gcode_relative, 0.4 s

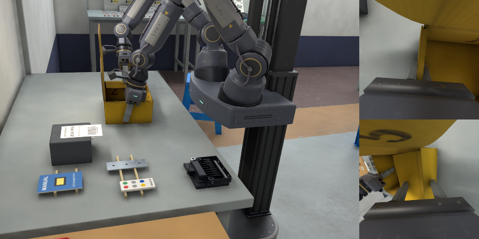R 449 -122 80, 4 57 -82, -6 -82 -57, 60. L 476 94 24, 26 -2 -97, -7 -100 0, 9. Base. Camera 622 1189 523, -28 -87 -41, -96 28 6

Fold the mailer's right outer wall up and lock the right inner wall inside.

T1 G91 G1 X1.7 Y3.9 Z-18.7 A-16.0 B-0.3 C-0.4 S54.0
T2 G91 G1 X0.0 Y0.0 Z0.0 A0.0 B0.0 C0.0 S0.0
